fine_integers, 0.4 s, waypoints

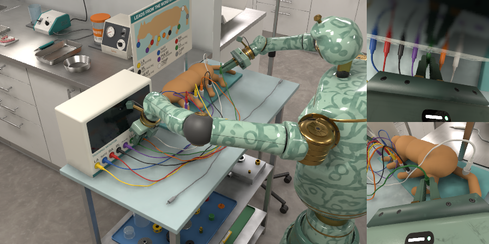R 662 -334 79, 57 69 -45, 77 -64 0, 10. L 684 280 56, 45 7 -89, -7 -99 -11, 10. Base. Camera -141 1184 1003, 46 -67 -58, -83 -55 -2
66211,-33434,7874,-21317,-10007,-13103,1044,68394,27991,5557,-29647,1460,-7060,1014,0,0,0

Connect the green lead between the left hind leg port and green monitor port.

66211,-33434,6874,-21436,-10172,-12913,0,69115,27989,5557,-29584,1357,-7111,14,45,6,-8
